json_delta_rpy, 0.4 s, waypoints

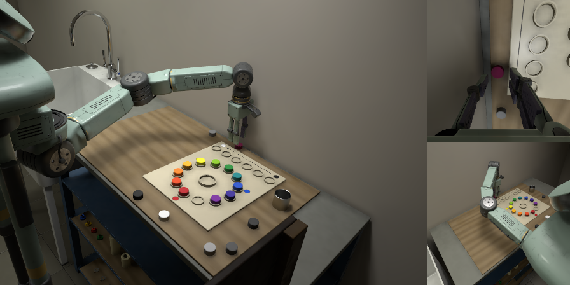R 850 -175 65, 10 0 -100, -100 -1 -10, 42. Base. Camera -28 -850 678, 64 58 -51, 71 -70 9

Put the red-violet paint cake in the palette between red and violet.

{"arm": {"position": {"x": 4.7, "y": -3.4, "z": -23.8}, "rotation": {"roll": 0.1, "pitch": -0.4, "yaw": -0.3}}}
